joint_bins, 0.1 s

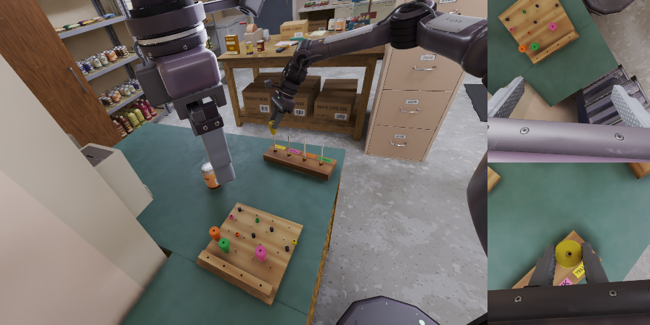R joints 97 66 -113 65 -50 26 -119, 607 -476 192, 40 30 -87, 60 -80 0, 31. L joints 159 1 -146 83 -52 75 -155, 504 86 513, 0 0 -100, -71 71 0, 110. Torso joints 834. Base. Camera 348 277 677, 38 -66 -64, -91 -37 -17

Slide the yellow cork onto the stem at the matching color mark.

121 126 128 126 135 128 129 66 128 128 128 128 128 128 128 255 128 128 128 128
